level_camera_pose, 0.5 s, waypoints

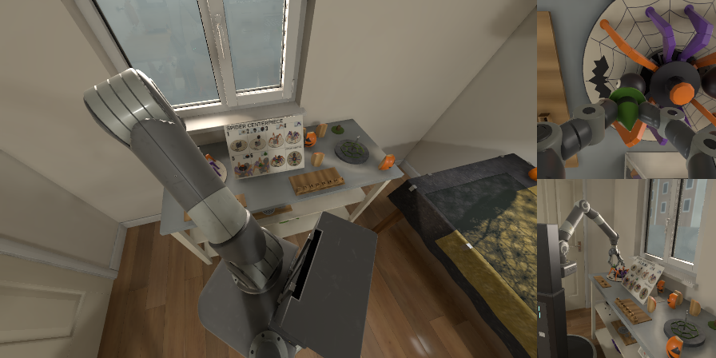R -364 693 569, -1 100 3, -20 -3 98, 17, tips 0 -20 175, 30 95 176, 0 20 177, -30 99 175. Base. Head -63 53. Camera 829, 0 80 60, 100 0 0
R409673392499600503480497598017t500500500i500500500m500500500r500500500 B500500500 E500500

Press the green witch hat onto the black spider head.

R409679395499600503469497595002t500523489m500464481
